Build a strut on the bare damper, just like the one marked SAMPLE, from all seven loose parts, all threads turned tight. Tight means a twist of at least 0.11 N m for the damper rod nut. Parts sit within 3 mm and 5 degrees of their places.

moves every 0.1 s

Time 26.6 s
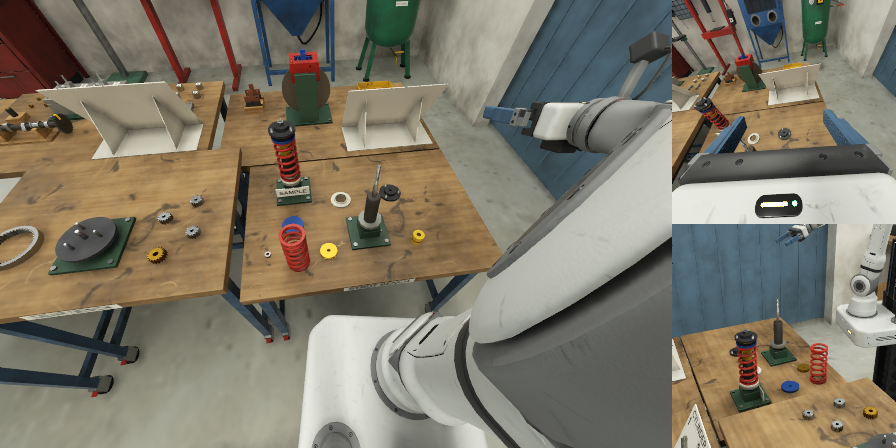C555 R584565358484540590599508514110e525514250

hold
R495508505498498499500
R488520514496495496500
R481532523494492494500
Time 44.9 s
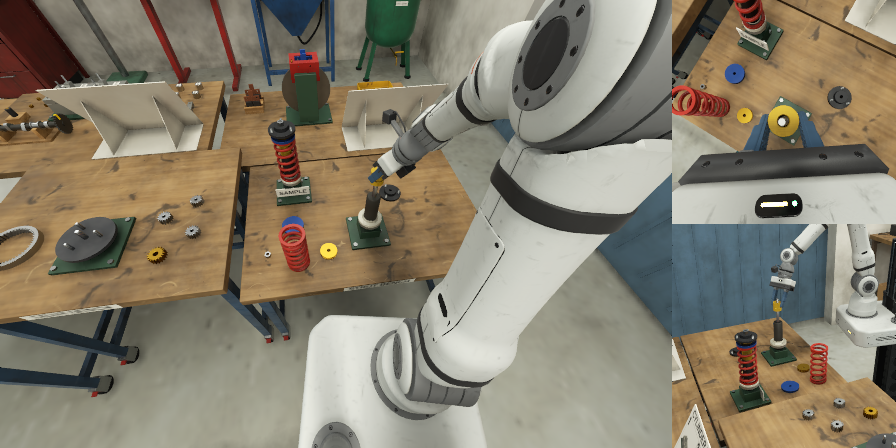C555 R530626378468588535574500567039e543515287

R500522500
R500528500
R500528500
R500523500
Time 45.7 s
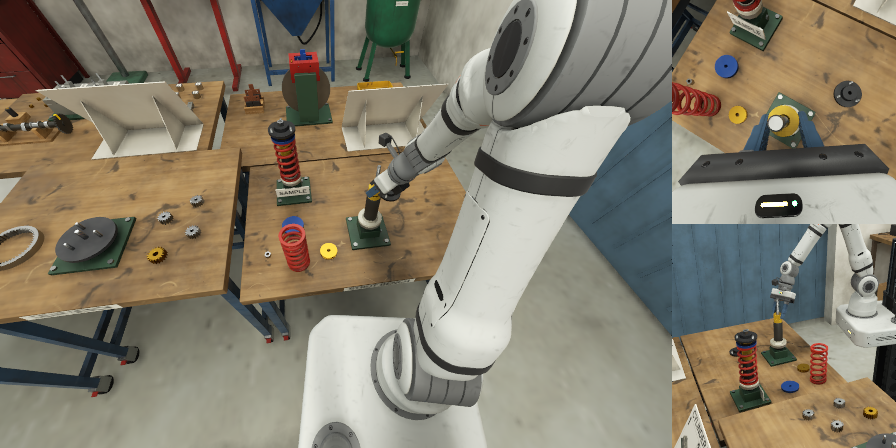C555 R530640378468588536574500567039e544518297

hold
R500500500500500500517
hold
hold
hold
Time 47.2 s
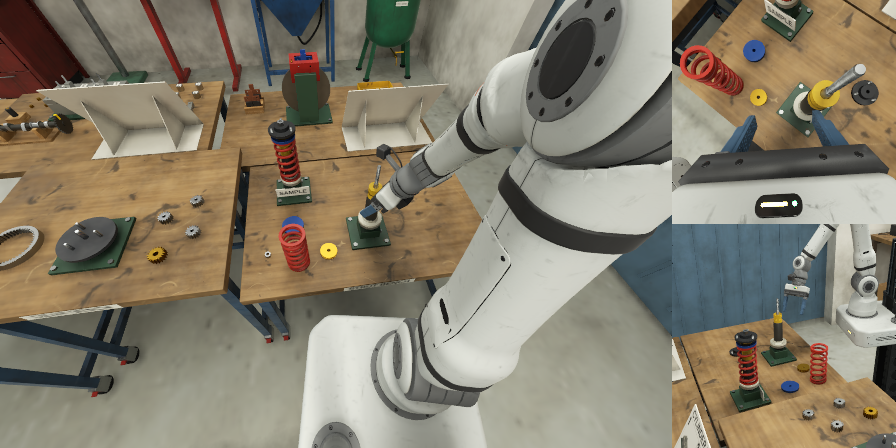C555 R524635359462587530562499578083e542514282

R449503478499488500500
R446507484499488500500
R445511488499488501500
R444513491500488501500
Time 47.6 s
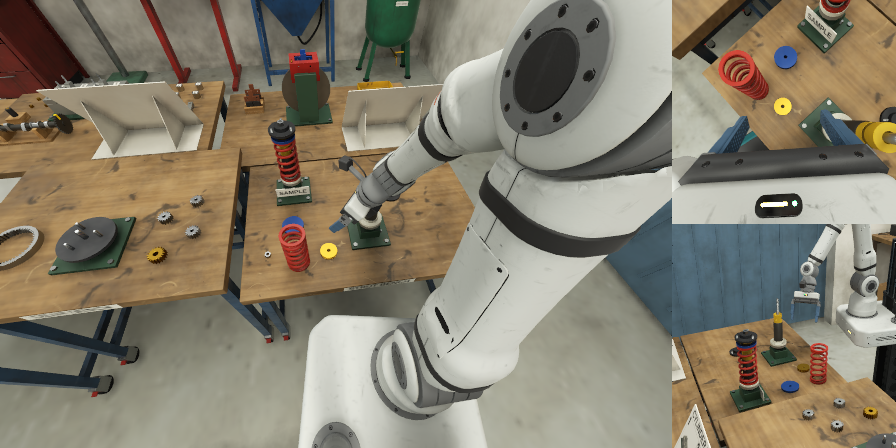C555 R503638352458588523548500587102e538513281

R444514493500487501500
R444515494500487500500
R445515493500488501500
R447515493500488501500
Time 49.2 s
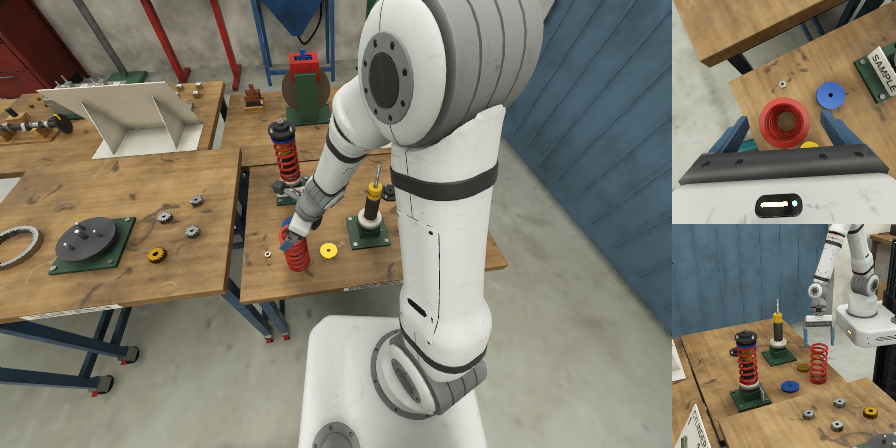C555 R469652348453588511523500597102e520521298

R500521500
R500518499
R500514499
R500508500
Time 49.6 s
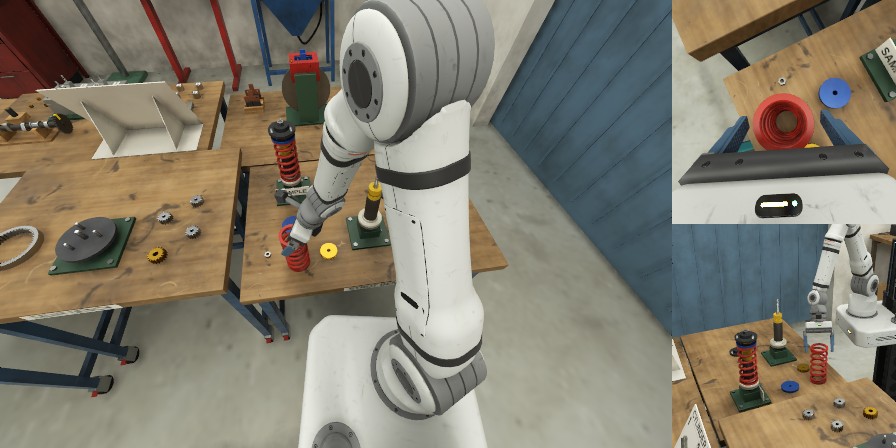C555 R469659347453588511523500597102e517524304

hold
hold
R500500499500500500463
hold
hold
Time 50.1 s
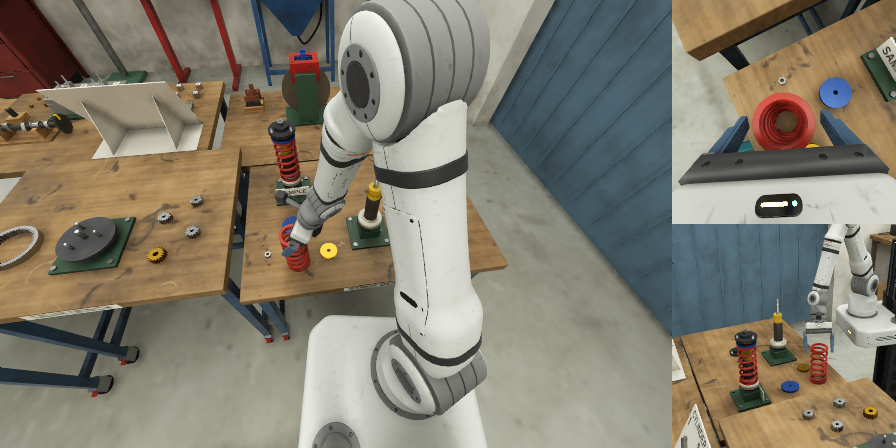C555 R469659347453588511523500597100e516524305

hold
hold
hold
hold
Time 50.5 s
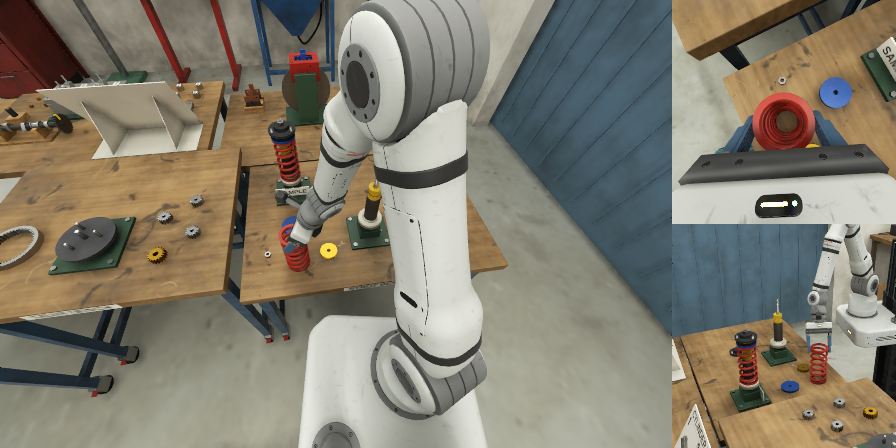C555 R469659347453588511523500597077e516524305

hold
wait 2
R503485502500502500500
R506470504500504500500
R512452507501507500500
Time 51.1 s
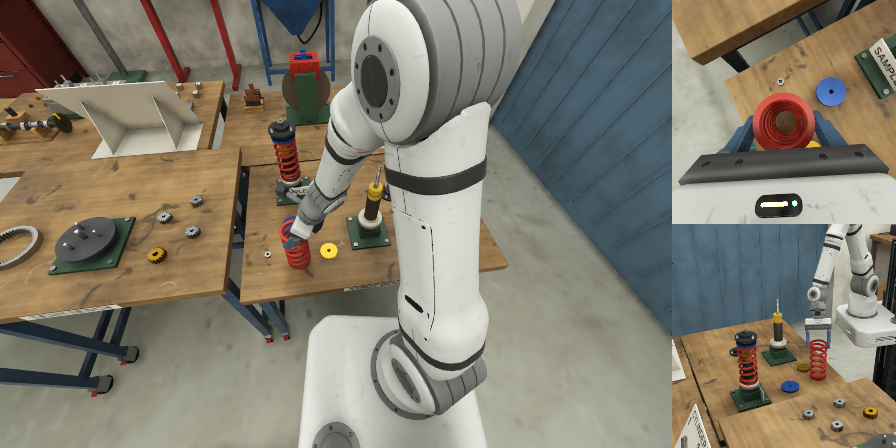C555 R470652348454588512526501597077e519522301

R519442509501508500500
R523439512501509500500
R525440513501509500500
R525442514501509500500
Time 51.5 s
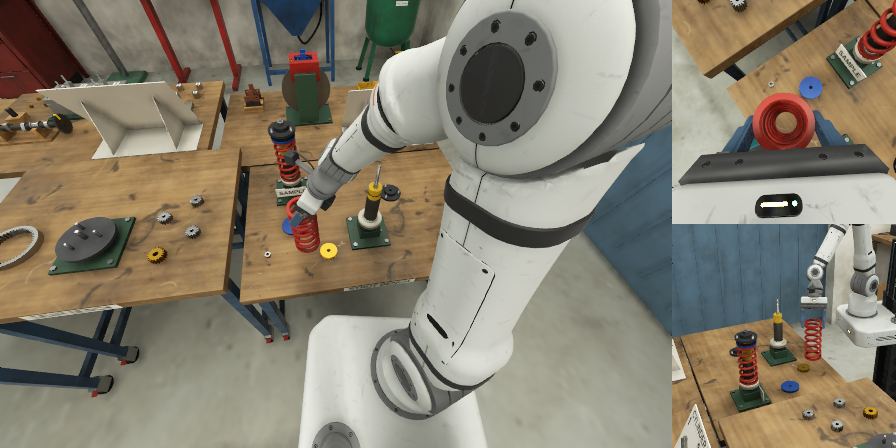C555 R479630352456588518538500593077e531514283

R527443514501509500500
R529444515501509500500
R530444515501509500500
R530444517501509500500
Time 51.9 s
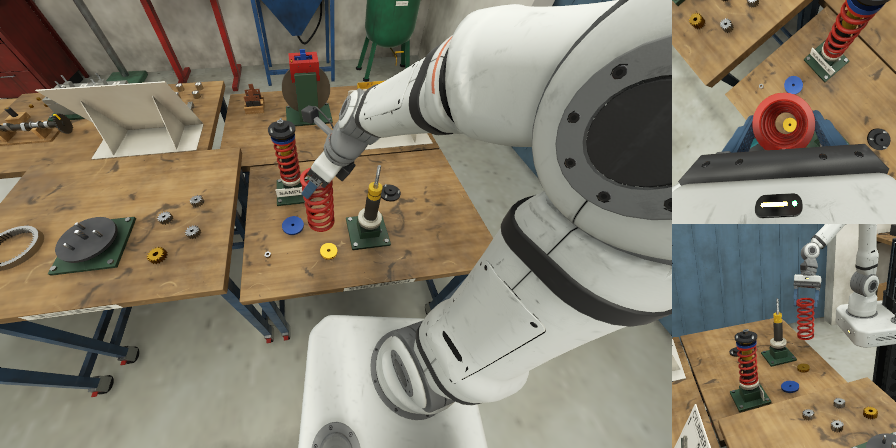C555 R490609358458588523548500587077e538512269

R531445517501510500500
R533447517501510500500
R534448518501509501500
R536450519501509501500
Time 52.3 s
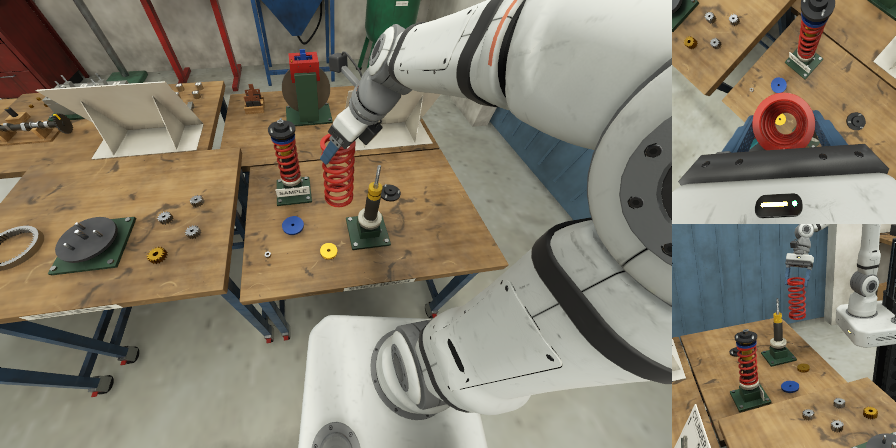C555 R503590365461588528559501581077e540512261

R538452520501509500500
R542456521501509499500
R544462522501509500500
R547479524501509500500
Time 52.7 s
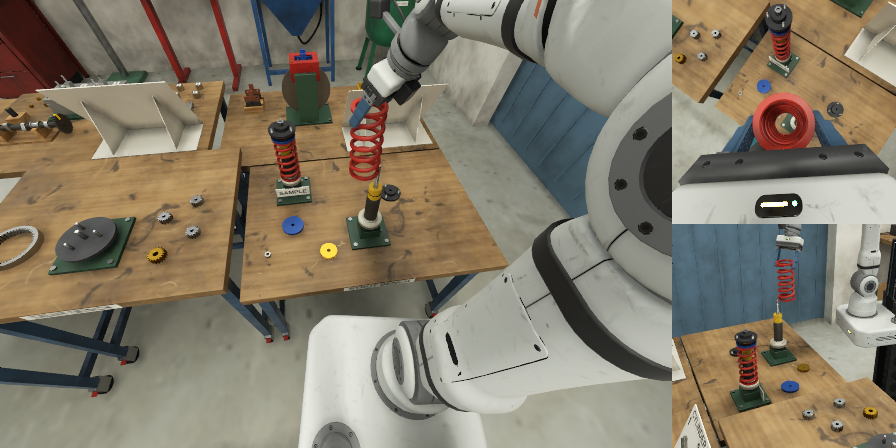C555 R520575373465588532569501572077e540512261

R544499523501509500500
R530525515501506500500
R512545507
R501557500
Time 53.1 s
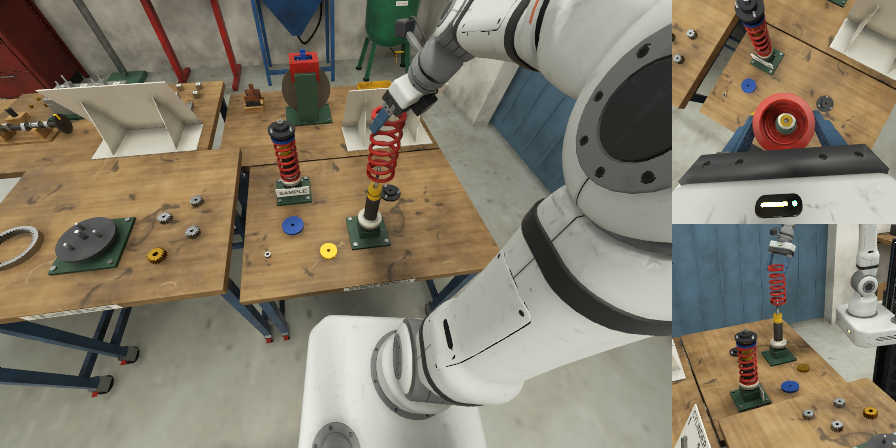C555 R530587378468588536574499567077e541512267

R499557499
R501551499
R501541499
R500523499
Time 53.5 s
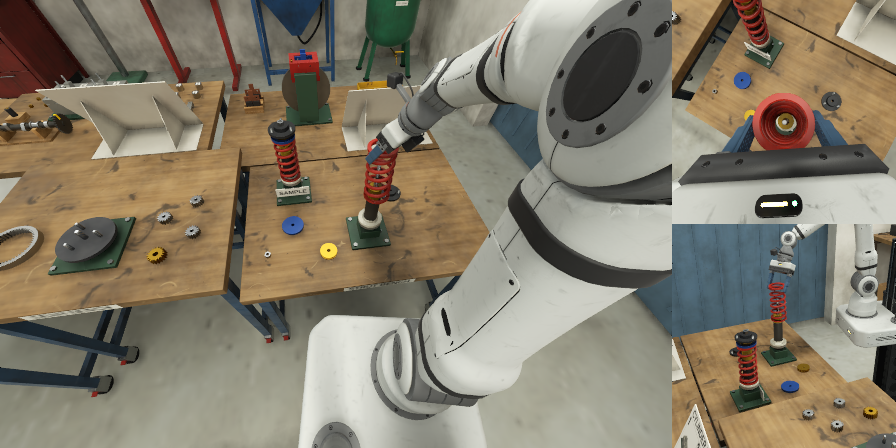C555 R530607378468588536574500567077e541513275

hold
hold
hold
hold
R500504500
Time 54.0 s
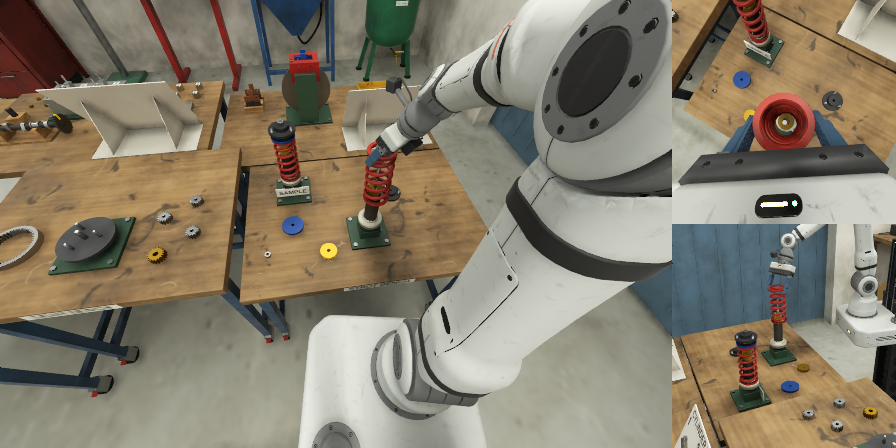C555 R530608378468588535574500568077e541513276

R500513500
R500524499
R500530499
R500535498
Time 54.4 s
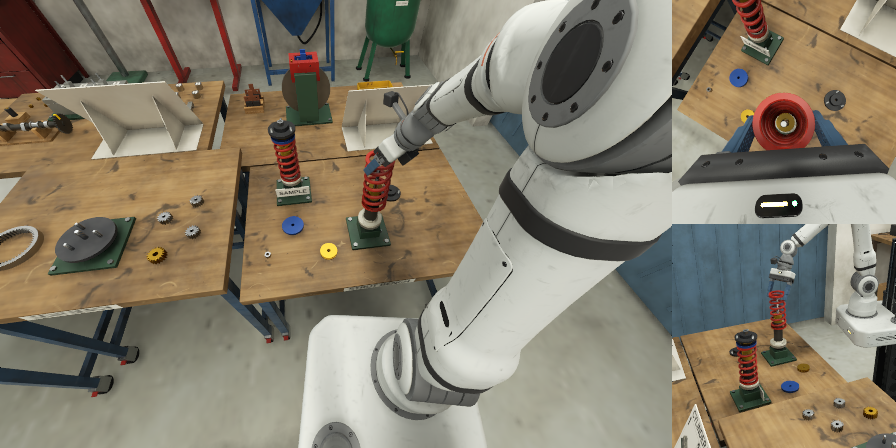C555 R529617379468588536574499567077e542514281

R500536499
R501532498
R501525498
R501516498
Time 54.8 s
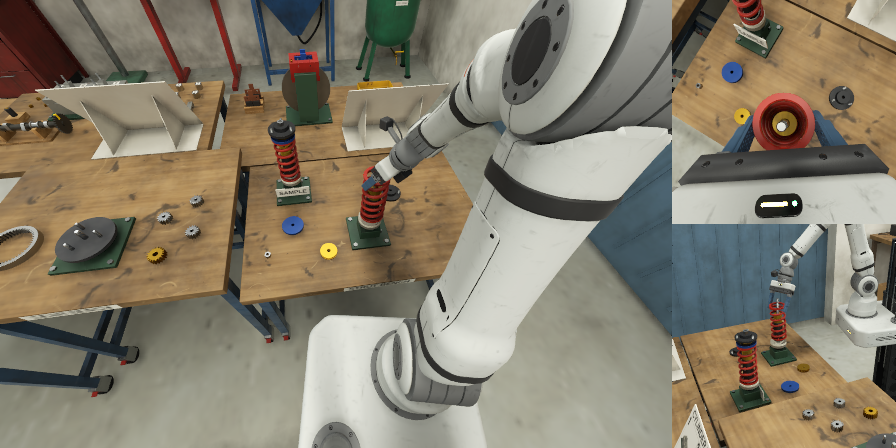C555 R529631379468588536574500567077e543516290

R500511498
R500506499
R500507499
R500508500
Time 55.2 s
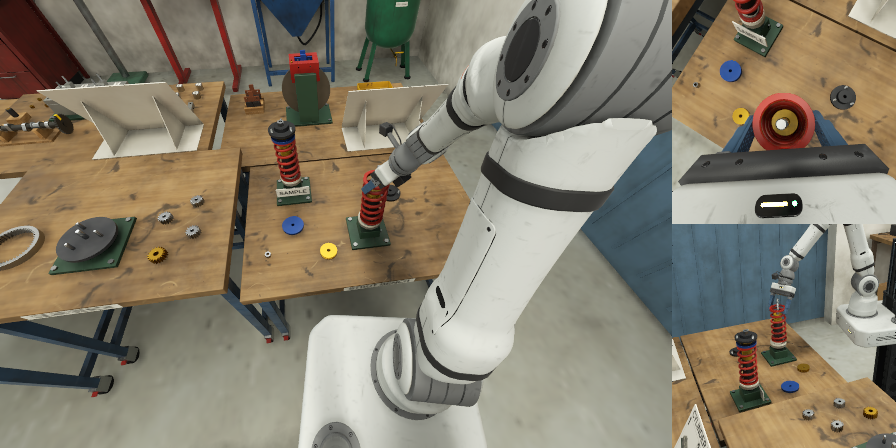C555 R530633379468587536574499567077e543516293

R500508500499500500500
hold
hold
hold
R498510502499500500521
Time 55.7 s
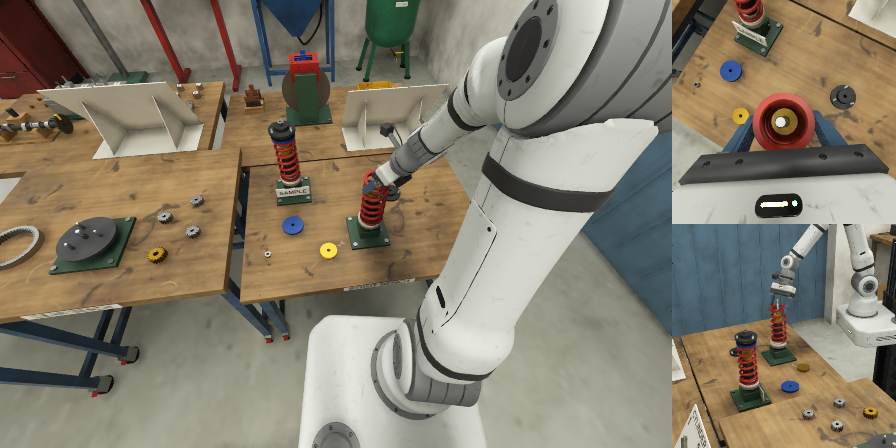C555 R530633379467587537574499567077e543516293

hold
hold
hold
hold
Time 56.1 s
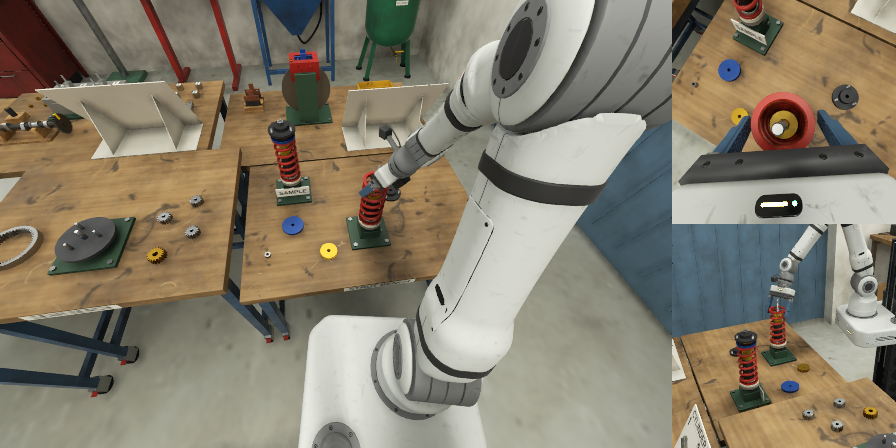C555 R529636379467587536574500567098e543517294

hold
hold
hold
hold
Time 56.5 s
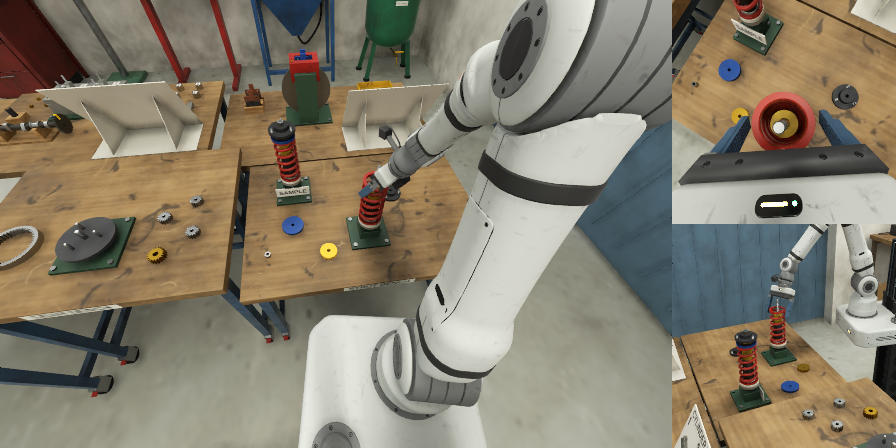C555 R529636379467587536574500567098e543517294

R489487505500498500500
R476477510500495500500
R460475511500493500500
R450486508500492500500
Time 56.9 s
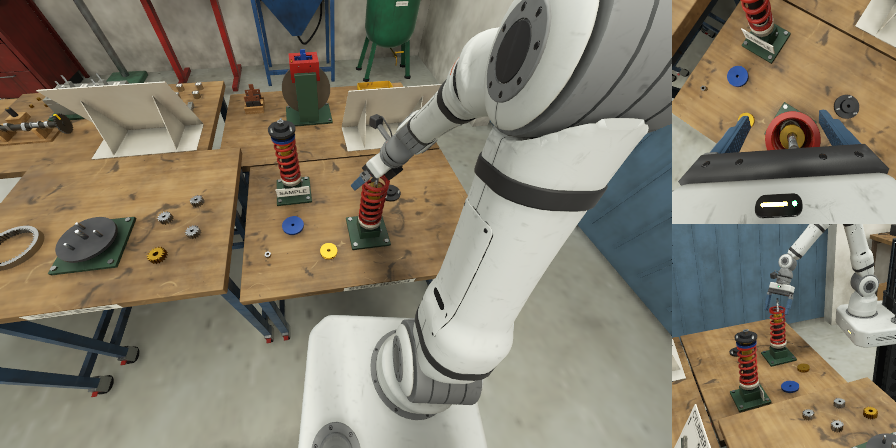C555 R521629382465587534570500571098e541516292

R445503505500492501500
R446520502501491501500
R452533501501491501500
R457541501501491501500
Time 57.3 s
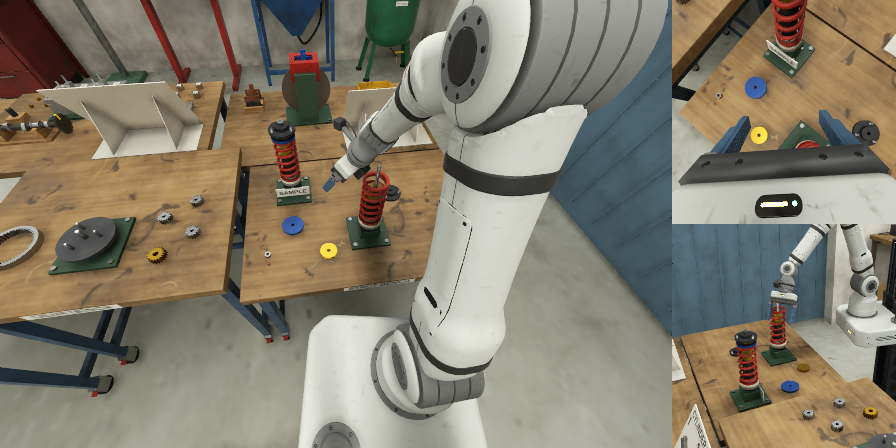C555 R500634383461587530561500579098e534519300

R460546501500492501500
R462548501500492501500
R463548501500492501500
R464548500501491501500
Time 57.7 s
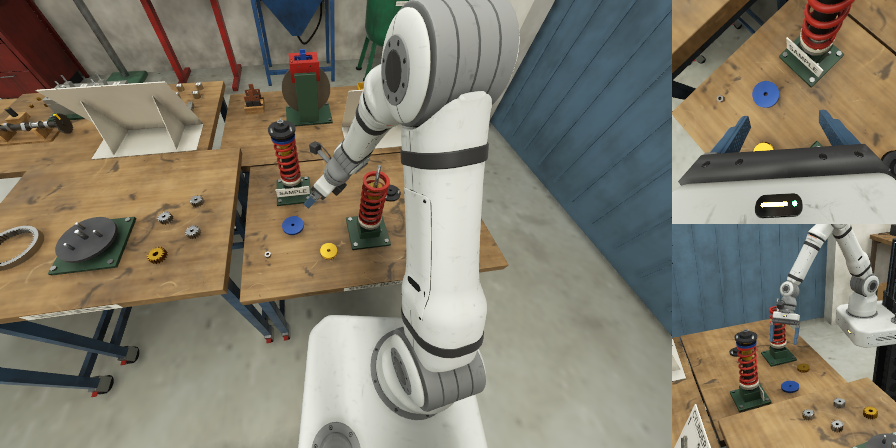C555 R485653384457587525552500586098e525528315

R465549499501491501500
R465549499501491501500
R465549499500492501500
R466547499500492501500
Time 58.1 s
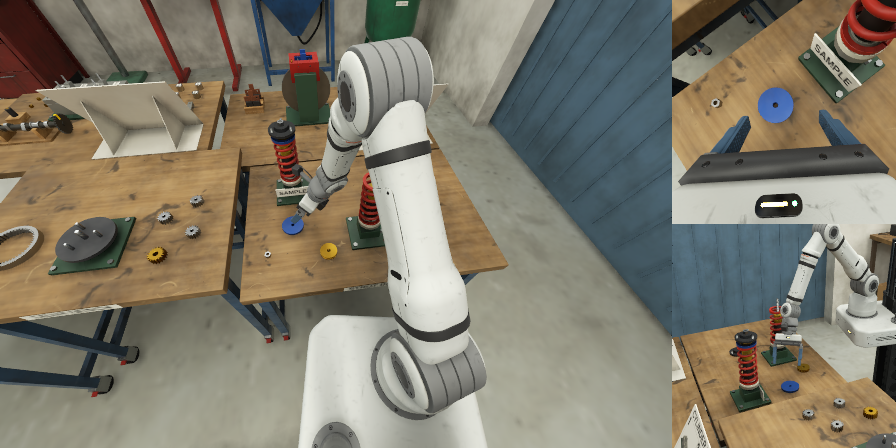C555 R470672383454586520541500591098e515541328

R470541499501493501500
R476533499501494501500
R486519499
hold
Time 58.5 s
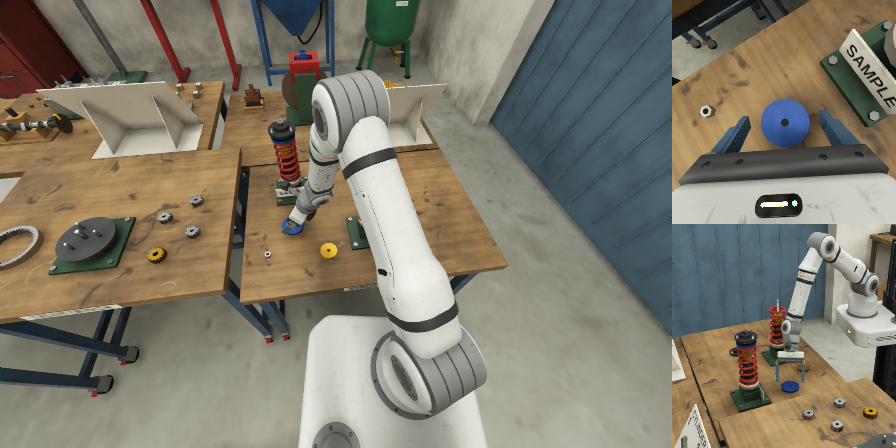C555 R460686383452586517533500594098e507552335

hold
hold
hold
R500507501
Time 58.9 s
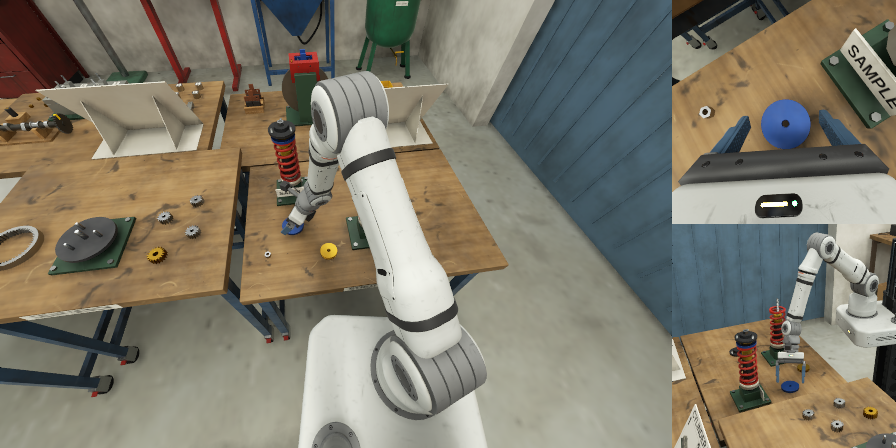C555 R460686383451586517534500594098e507552335

R500513501
R500516501
R501513500
R501507499
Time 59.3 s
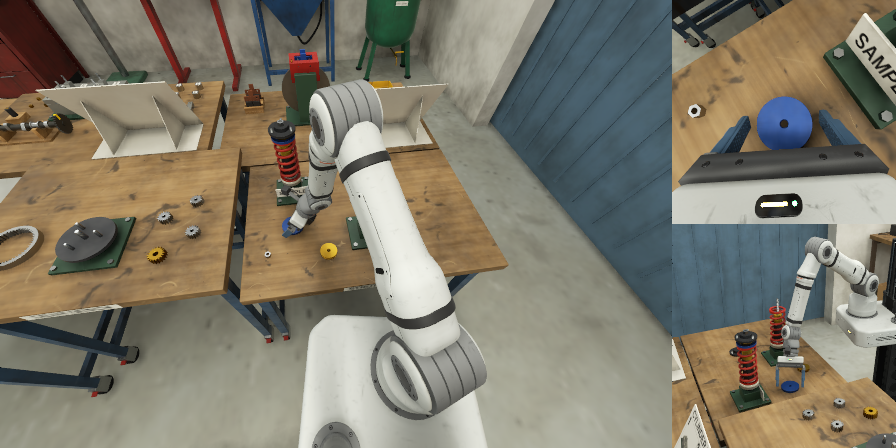C555 R460691383451586517534500594098e505556338

hold
hold
R500500500500499500465
R500500500
hold
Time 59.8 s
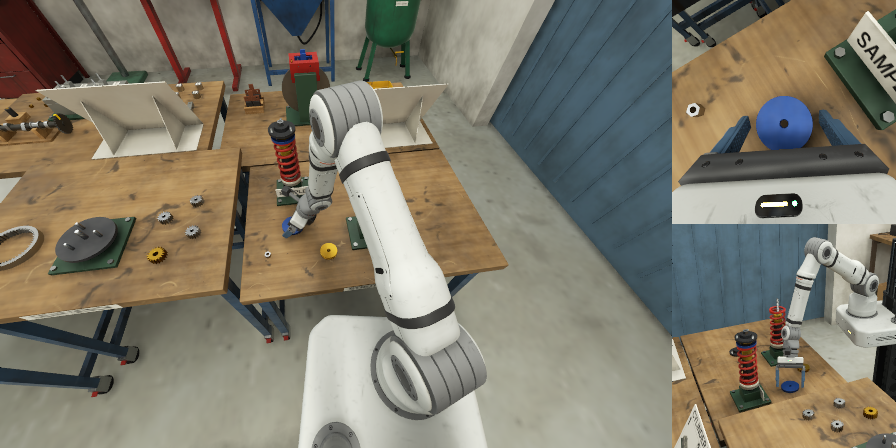C555 R460692383451586517533500594095e505557339

hold
hold
hold
hold
hold
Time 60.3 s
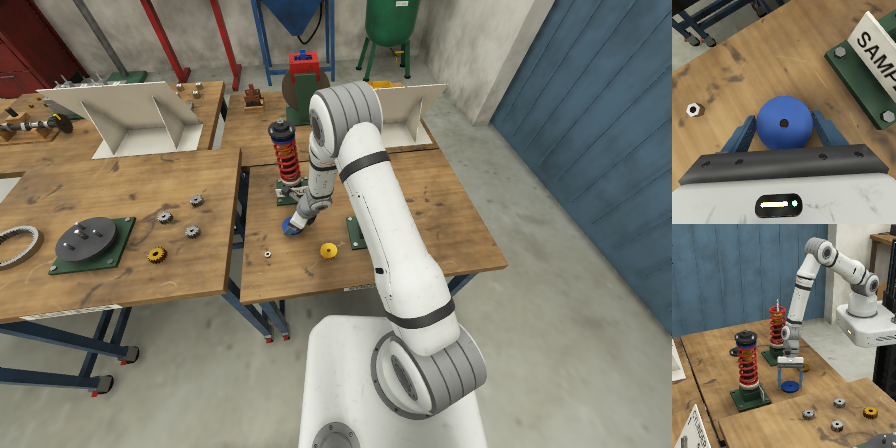C555 R460691383451586517533500594079e505557339

R502487500500502500500
R506473500500504500500
R513459499500505500500
R520453498500506500500
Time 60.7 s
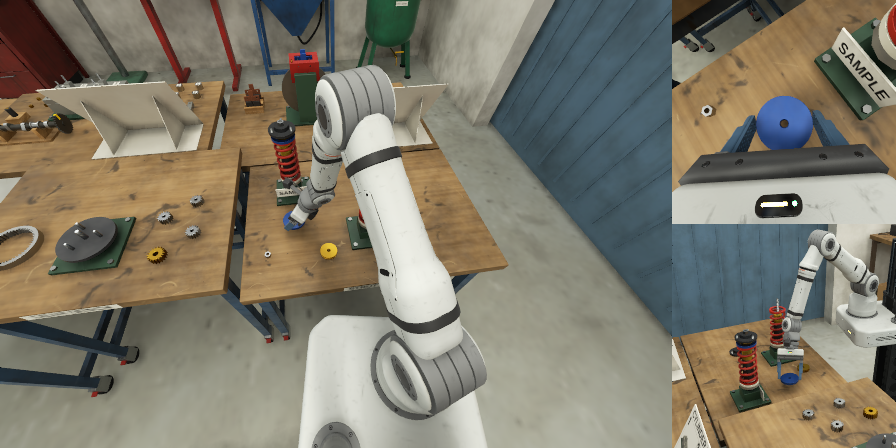C555 R464680383452586519538500593079e508550334

R525450499500507500500
R528449499500507500500
R529450498500506500500
R530451498500507499500
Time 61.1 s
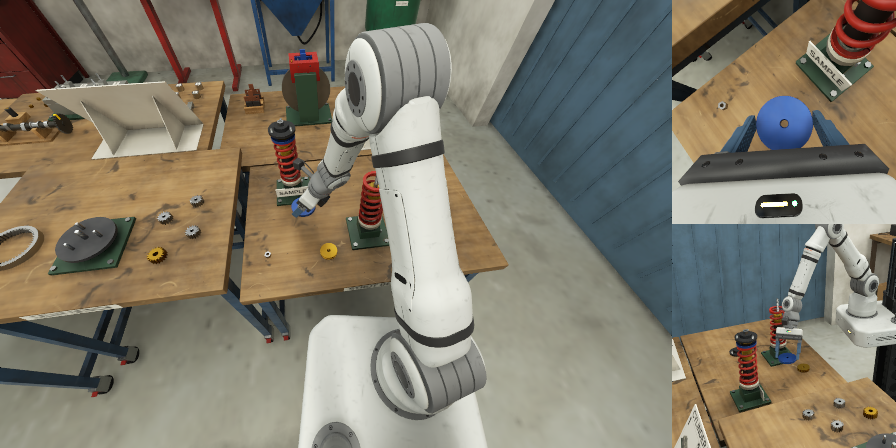C555 R475661382454586524546500589079e518535322

R531452498500507499500
R532452498500507500500
R532453498500507500500
R532452498500507500500
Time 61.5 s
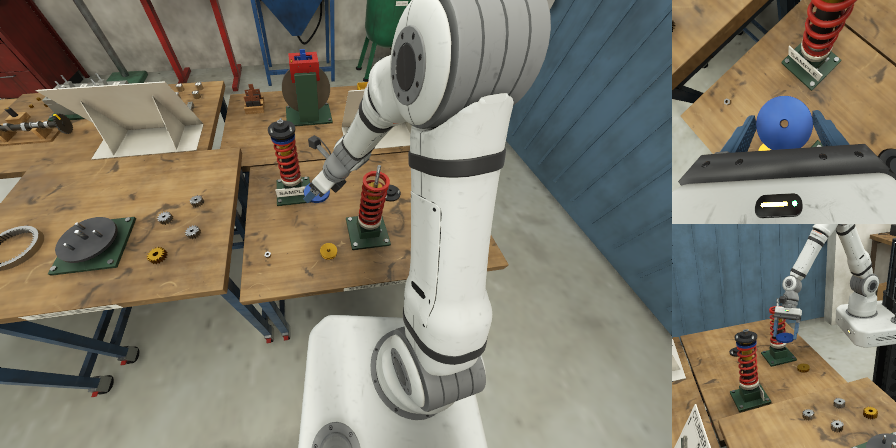C555 R487642381457586529555500583079e528523307

R532452498500507500500
R532452498499507500500
R533453499499507500500
R534453499500507499500
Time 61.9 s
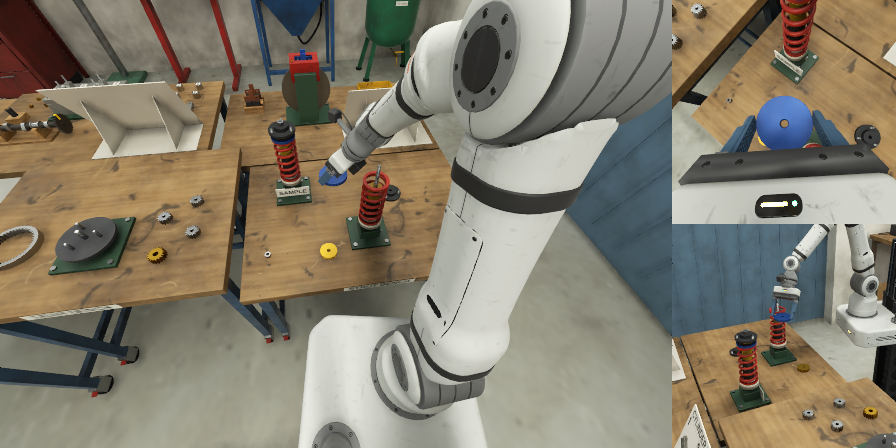C555 R500623381460586532563501578079e535516292

R536455498500507499500
R539459497500507500500
R545469497500507500500
R549481497500507500500
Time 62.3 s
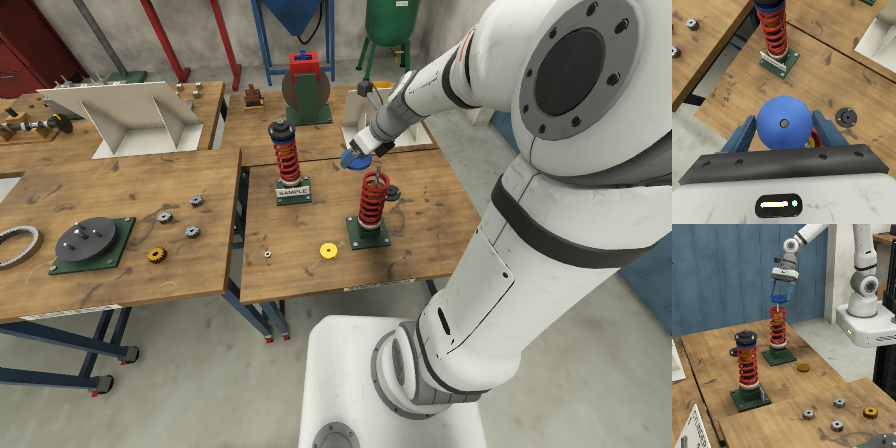C555 R516609379463586536570500572079e540513279

R547494497500506499500
R539502498500505500500
R524504499
R510502500
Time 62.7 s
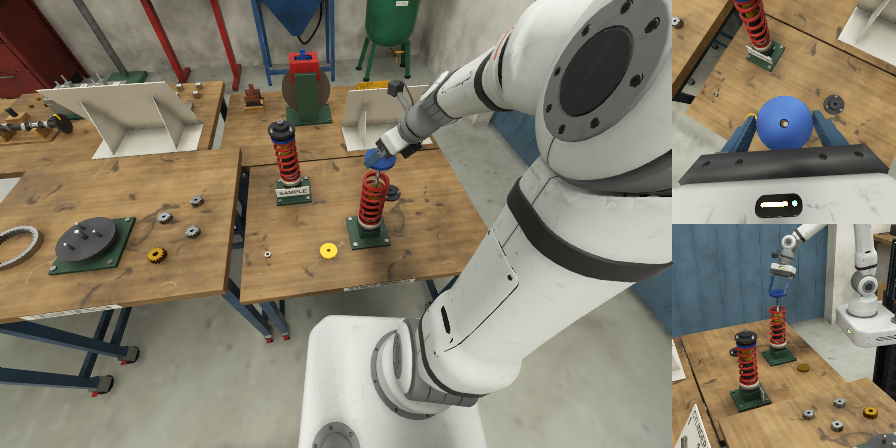C555 R529609378465586538574500567079e542513276

hold
hold
hold
R500504500
R500509500
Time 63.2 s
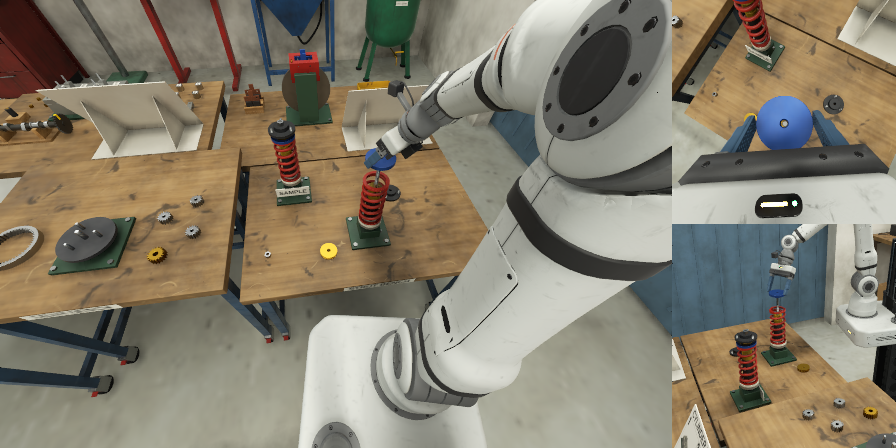C555 R529610379465586538574500568079e542513277

R500513500
R501514500
R500519500
R500524500
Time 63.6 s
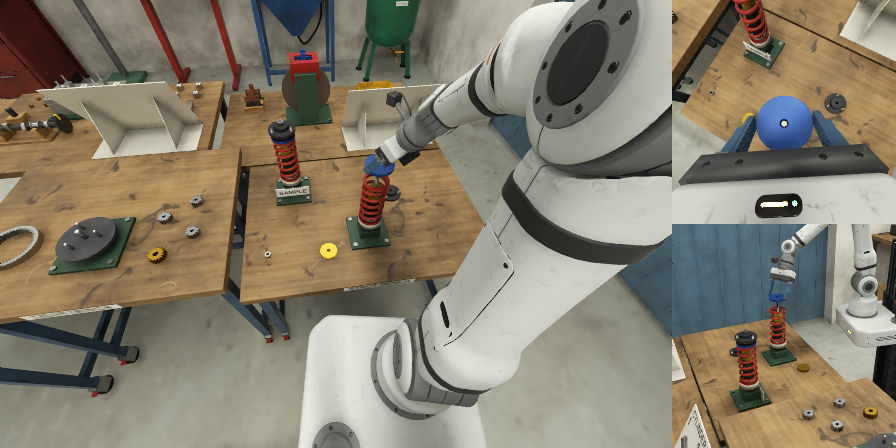C555 R529616379465586538574500567079e542513280

R500525500
R500521500
R500516500
R500512499
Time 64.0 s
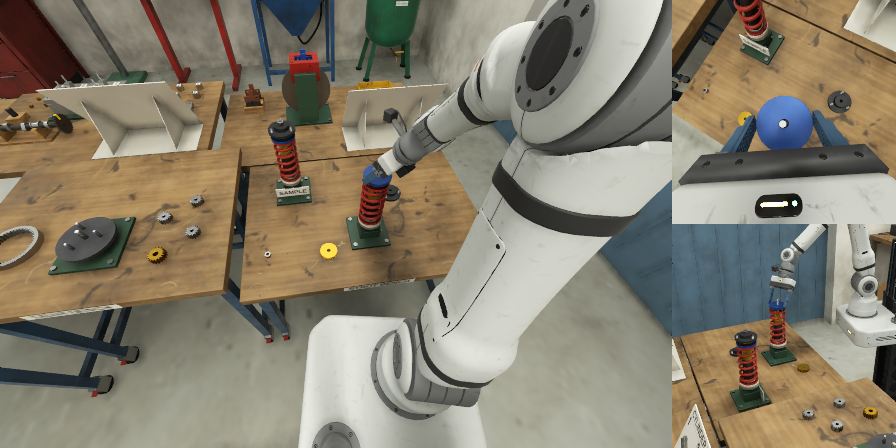C555 R529625379465586538574500567079e543515286

R500508500
R500505500
R500503500
hold
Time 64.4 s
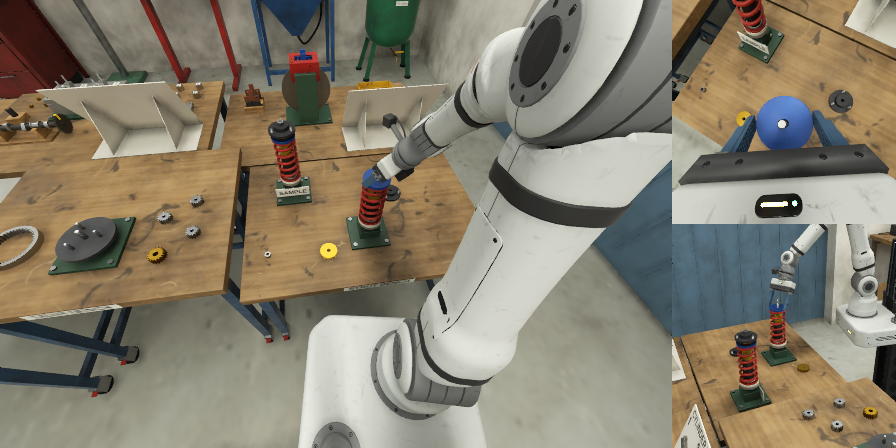C555 R529627379465586538574500567079e543515288

hold
hold
R500500499500500500517
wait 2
R500500500
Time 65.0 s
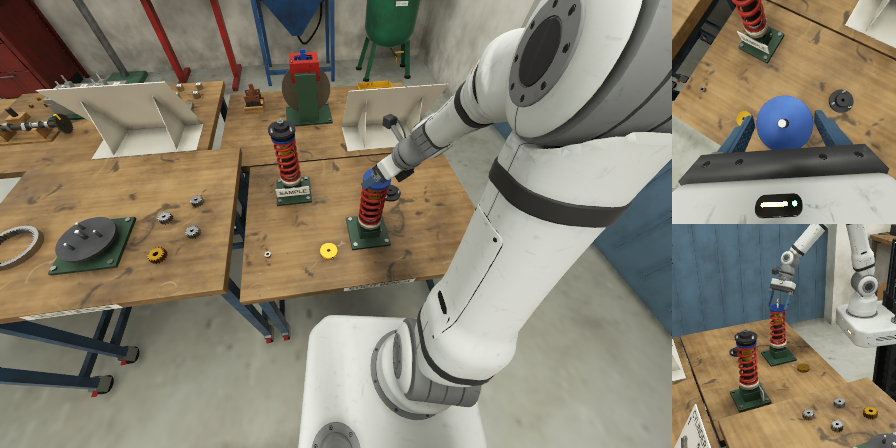C555 R529628379465586538574500567090e543515288

hold
hold
hold
hold
R484495506500498499500
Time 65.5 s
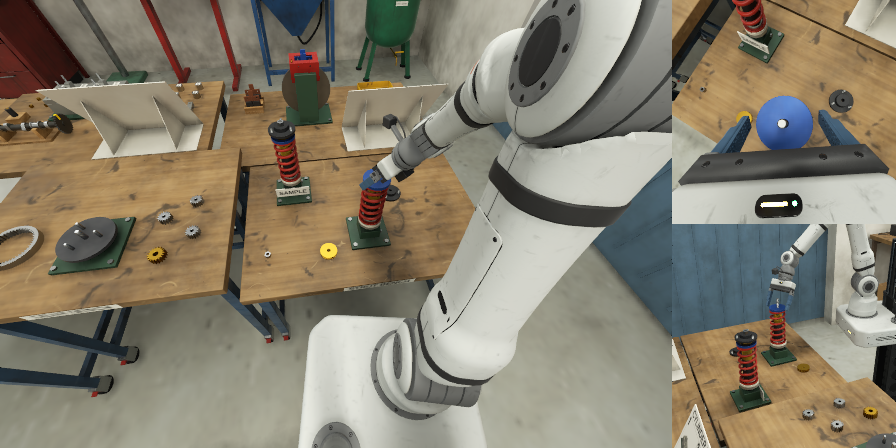C555 R529628379465586538574500567096e543515288

R467491510499495499500
R450495506499493499500
R445504496499492500500
R447517485500492500500
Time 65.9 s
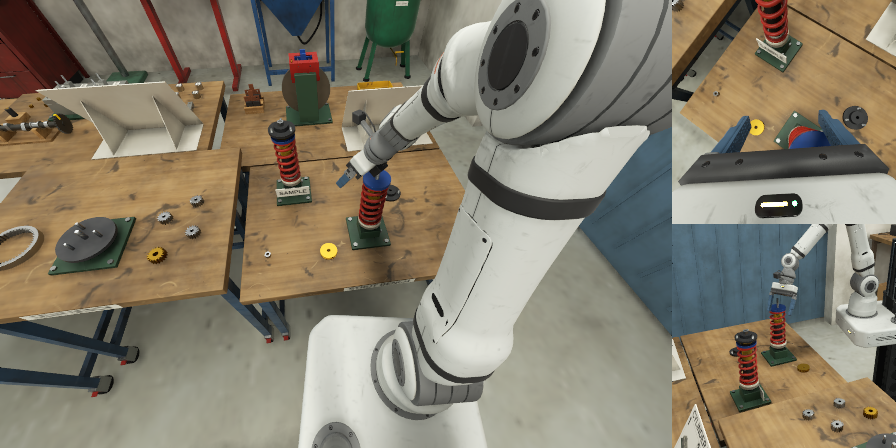C555 R510627380463587533567500574096e539516290

R453529479500492500500
R463540475500492500500
R472547475500492500492
R481552475499492500500
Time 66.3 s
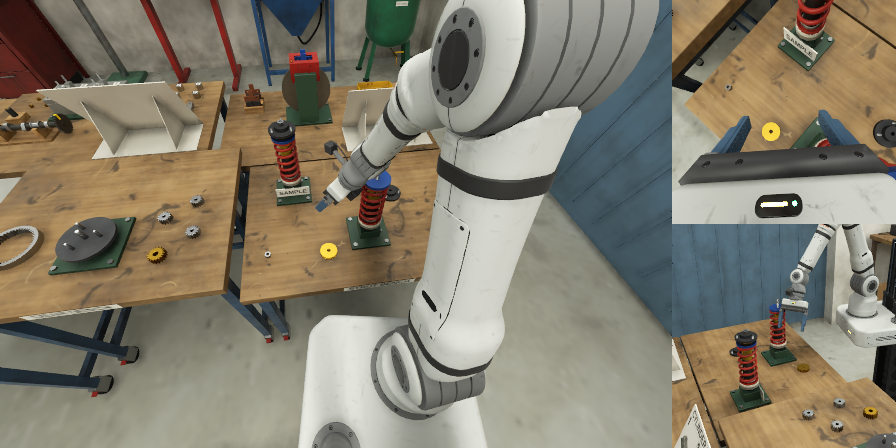C555 R496643370460587529558500581096e533518297

R488555477499492500485
R493558479499492500500
R497559481500492499496
R499559483500492499500
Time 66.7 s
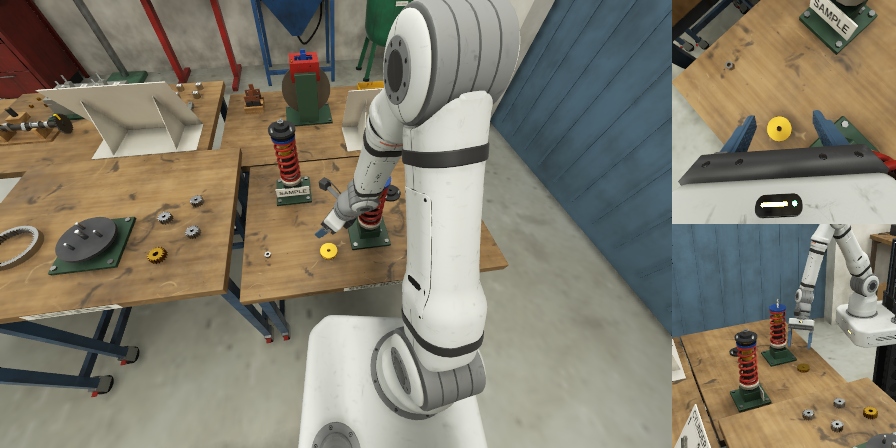C555 R493667362458588523549500587080e527527314

R501557484500492499500
R501551486500493500500
R501542488500495500500
R501525493500497500500
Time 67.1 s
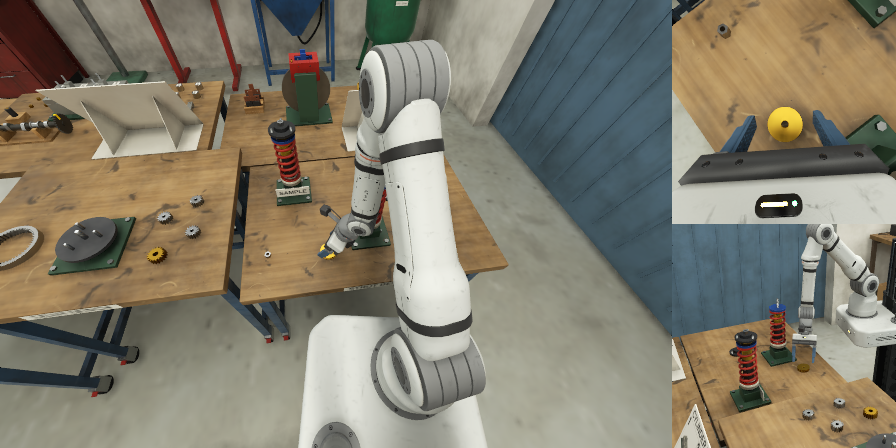C555 R494686357457588519542501591080e523541331

hold
R500500500
hold
hold
R500506501
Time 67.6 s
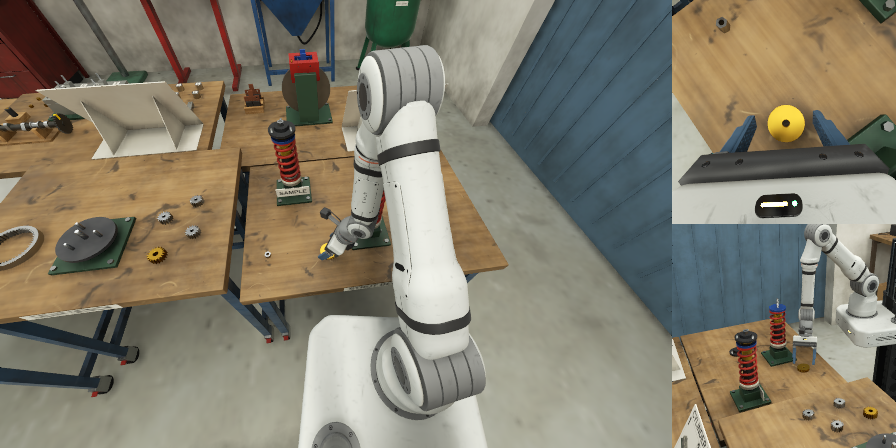C555 R494687356457588519541500591080e523543333

R501511501
R501514501
R501511501
R500508500
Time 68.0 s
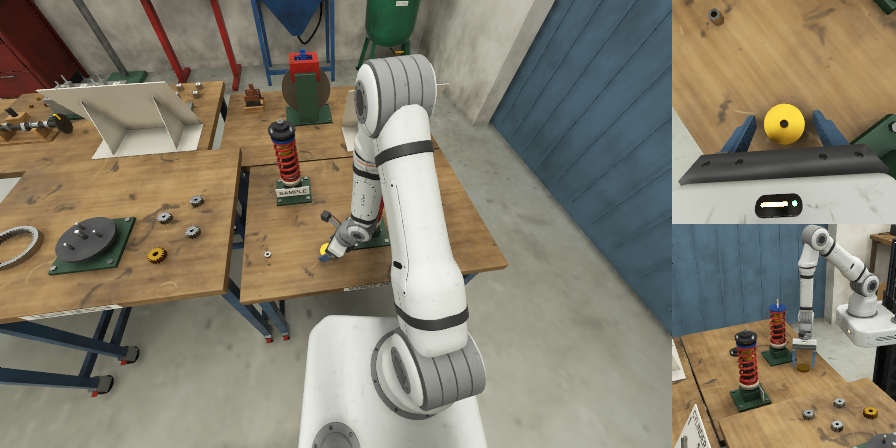C555 R494691357457588519541500591080e522547337

R500506499
hold
R500501500
hold
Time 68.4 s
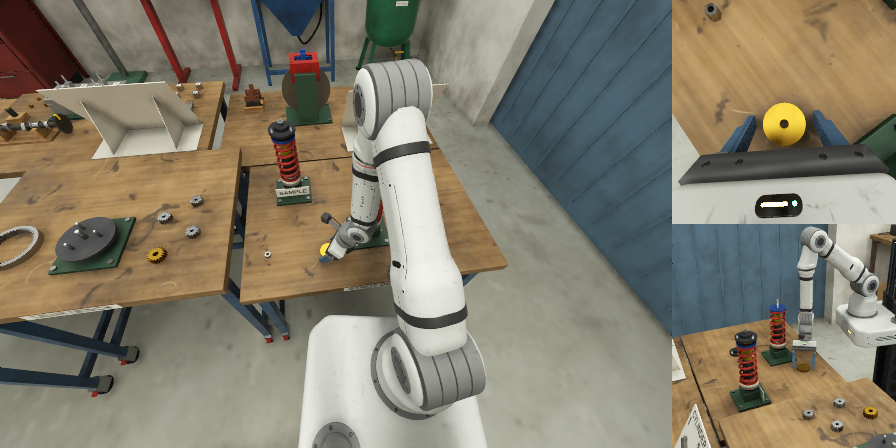C555 R494693357457588519541500591080e522549338

R500500500500500500463
hold
hold
hold
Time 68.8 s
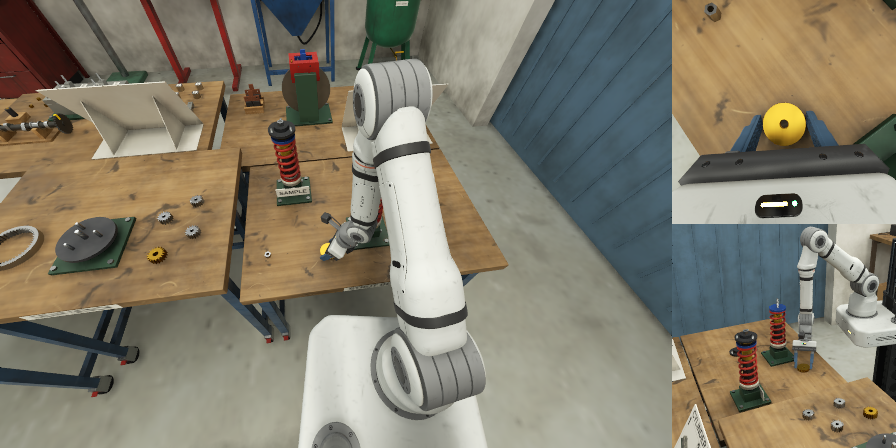C555 R494693357457588519541500591060e522549338

hold
hold
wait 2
R500488500500501500500
R501474501500503500500
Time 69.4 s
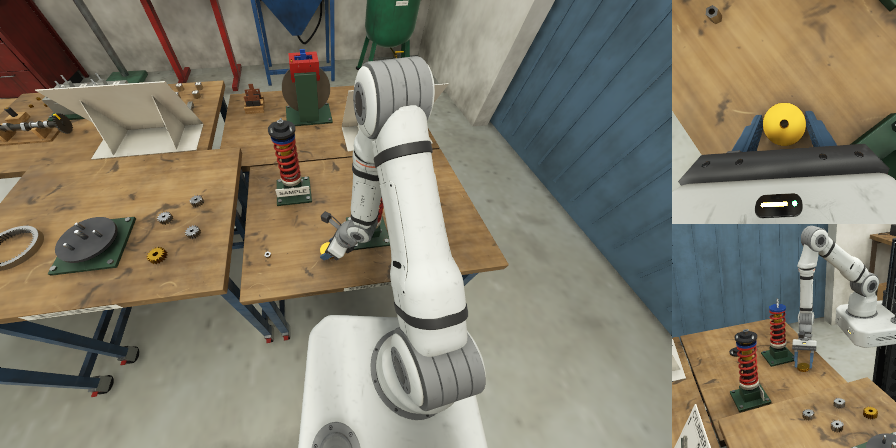C555 R494690357457588519542501591059e522548337

R503458502501505500500
R506450503501506500500
R507445505500506500500
R509444505500506500500
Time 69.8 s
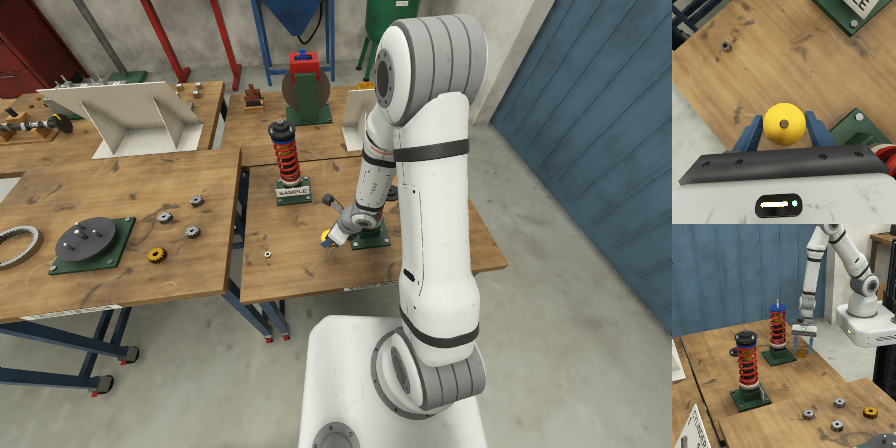C555 R496671358459588523549500587060e526532322

R510445506500506500500
R511446506500506500500
R512446508500506500500
R513446508500507500500
